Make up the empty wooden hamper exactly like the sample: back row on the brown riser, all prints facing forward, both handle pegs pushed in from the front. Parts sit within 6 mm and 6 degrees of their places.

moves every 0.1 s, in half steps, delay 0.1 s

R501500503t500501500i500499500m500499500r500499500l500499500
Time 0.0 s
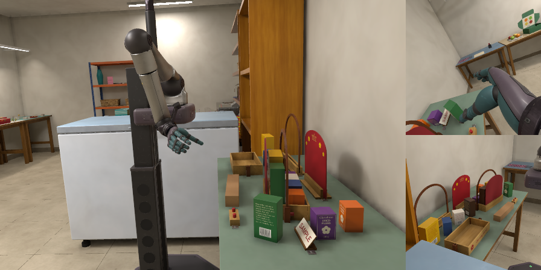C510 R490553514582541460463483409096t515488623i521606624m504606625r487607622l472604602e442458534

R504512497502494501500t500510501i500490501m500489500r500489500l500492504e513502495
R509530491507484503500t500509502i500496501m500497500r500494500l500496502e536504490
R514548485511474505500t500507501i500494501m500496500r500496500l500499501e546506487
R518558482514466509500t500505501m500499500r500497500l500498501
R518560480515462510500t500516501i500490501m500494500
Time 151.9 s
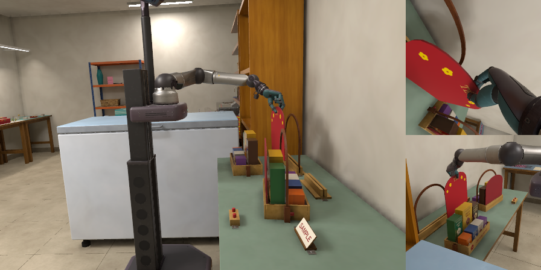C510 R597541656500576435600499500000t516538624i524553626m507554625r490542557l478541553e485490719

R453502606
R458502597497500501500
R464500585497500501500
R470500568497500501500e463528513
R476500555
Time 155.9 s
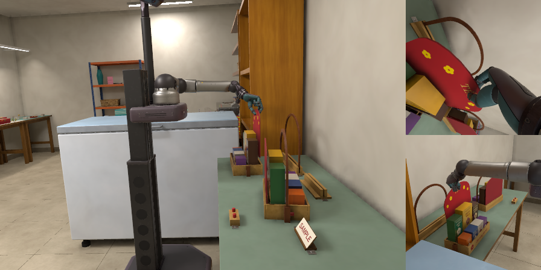C510 R576546686502573431600500503000t515539624i524554626m506553625r490542557l478541553e459501726

R498498499
hold
R498504499503498499500
R498508499
R498516499t500507498i499495498
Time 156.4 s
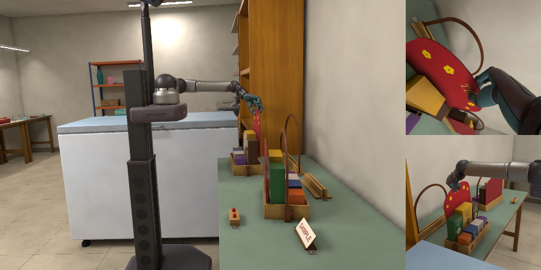C510 R576547686503573432600500504000t515539624i524554626m506553625r490542557l478541553e459501726

R498520499500500500500
R499522497
R502520496500502500500e508526497
R505514498500506500500e515524496
R508506502500508500500
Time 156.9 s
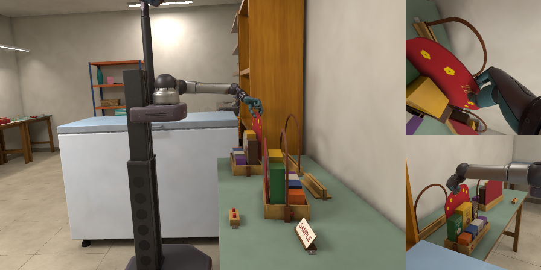C510 R577551686503573432600500503000t515538624i524553625m506553625r490542557l478541553e460505726

R505502507500508500500
R502500514
R500498522
R499498530
R498500537500498500500
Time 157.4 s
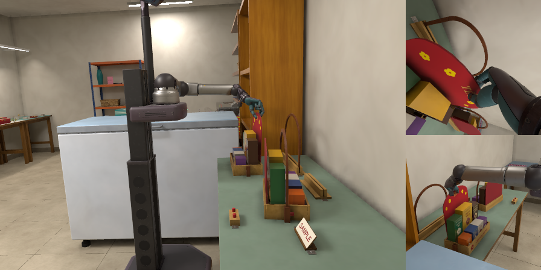C510 R578552689500573432600500499000t513538624i524552625m506553625r490542557l478541553e462506725

R498502537t505508498i499497499
R499502526
R498502513502498501500
hold
hold
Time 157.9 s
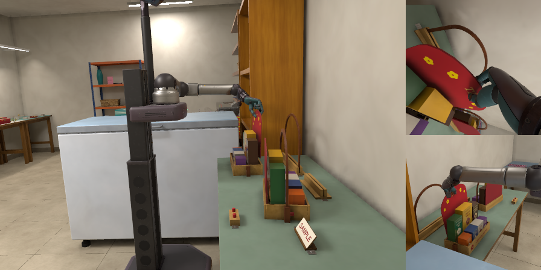C510 R578551695500573432600500500000t513538624i523553625m506553625r490542557l478541553e462506725

hold
R498500499
R498498499
R497496496t505508498
R495494491501500498500
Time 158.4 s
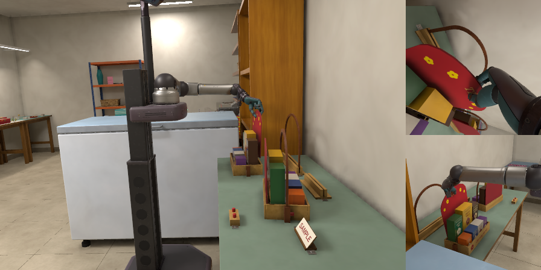C510 R578551695500573432600500501000t514538624i523553625m506553625r490542557l478541553e462506725

R495490487
R495488482500502496500e496508500
R494486480
R494488480500502496500
R494490480
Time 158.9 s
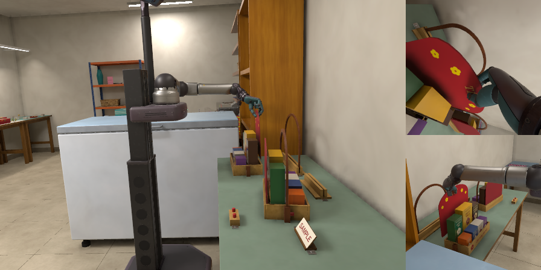C510 R578550692501573432600498500000t516538625i524554626m506553625r490542557l478541553e461506726

R494492480499502497500
R495494482499502497500
R495496487
R497496492501502498500
hold
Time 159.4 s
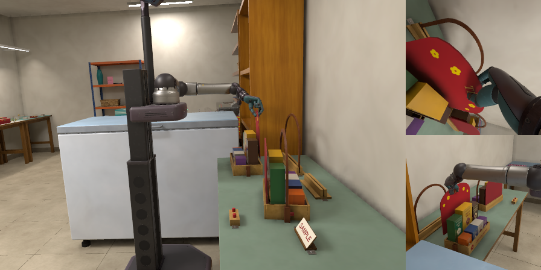C510 R577549689502573432600496499000t516538625i524554626m506553625r490542557l478541553e460506726

Rt501508497m500498499
hold
hold
R495498497498498499500
R493498497498496499500
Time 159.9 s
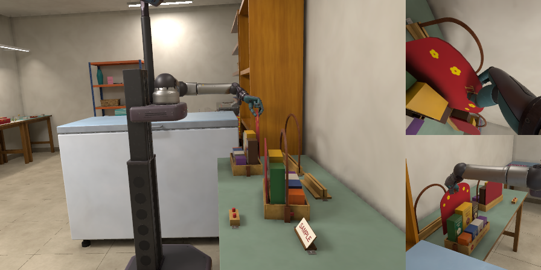C510 R577549689502573432600496498000t516538624i524554626m506553625r490542557l478541553e460506726

R488498497497494501500
R487496496497492501500
R487498496496492500500t500508498
R486498498496490500500
R487498496496490500500
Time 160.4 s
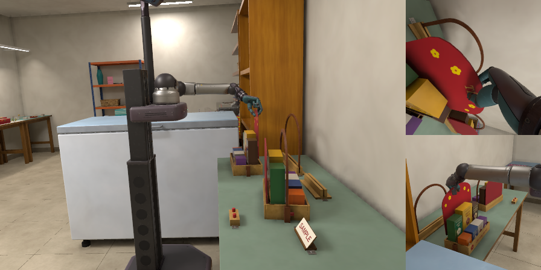C510 R575548688505572430600496503000t516538624i524554626m506553625r490542557l478541553e456505726

R487496496496492500500
R488496497496494500500
R490498497497494501500
hold
hold
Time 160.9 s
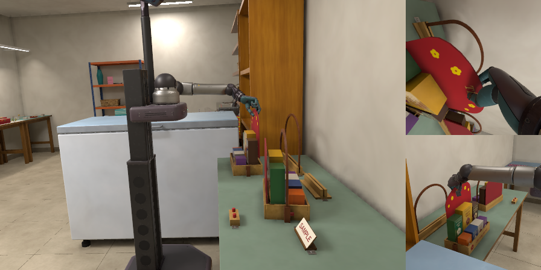C510 R573548688509569429599497510000t516539624i524554626m506553625r490542557l478541553e453504726

hold
hold
hold
R499498497498500499500
R501498498
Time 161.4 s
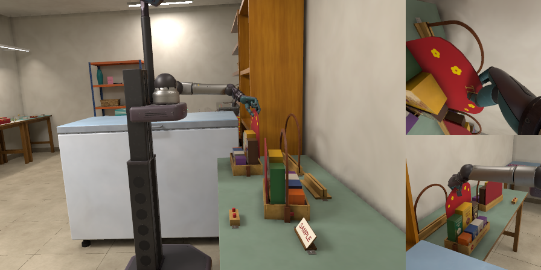C510 R573548688509569429599497510000t516539624i524554626m506553625r490542557l478541553e453504726

hold
R503498499497500501500
R503498499
R503500499496502498500
R501504498
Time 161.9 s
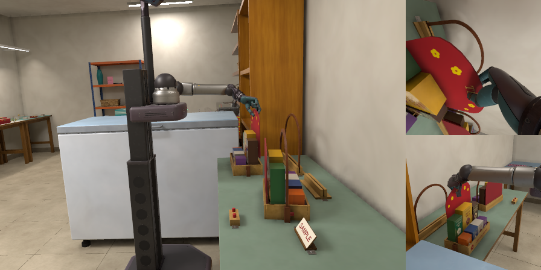C510 R574548688509568427599497510000t516539624i524554626m506553625r490542557l478541553e454506726

R499508497498500499500e501518498
R499514497e501516498
R499520497t499508497e501516498
R501522498e504518497
R503518499500502500500
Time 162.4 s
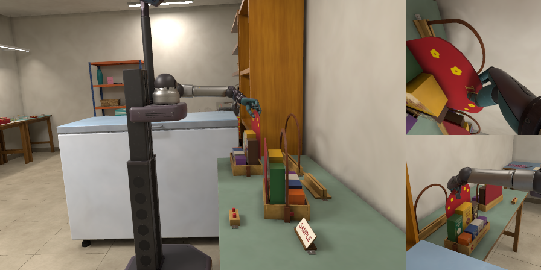C510 R575552688509567426599497510000t515539624i524554626m506554625r490542557l478541553e454509726

R504514500502506501500
R508508502500508500500
R505502507500506500500
R503498512500504500500
R500498522
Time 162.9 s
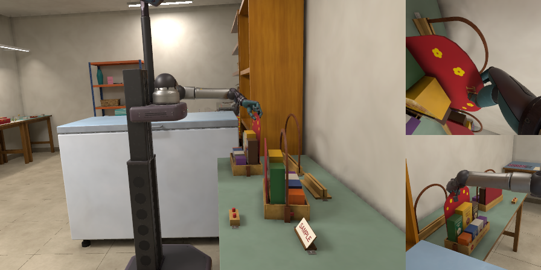C510 R576554689506567426600497506000t514539624i523553626m506554625r490542557l478541553e457512725

R499500530
R500502538500498500500t502508498
R499502535
R499500524t505508498
hold
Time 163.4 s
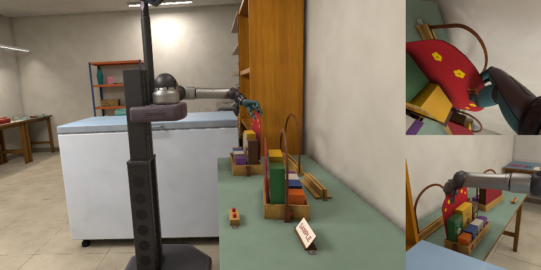C510 R576554695506567426600497506000t512539624i523553626m506554625r490542557l478541553e457512725

R498502504
hold
hold
hold
hold
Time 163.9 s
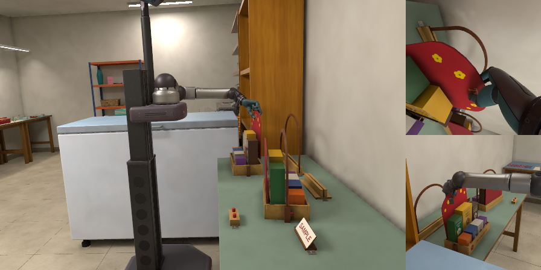C510 R576554696506567426600497506000t513539624i523553626m506554625r490542557l478541553e457512725

R498500499
R498498499t505508497m500496498
R498494495
R497492492501500498500
R496490485
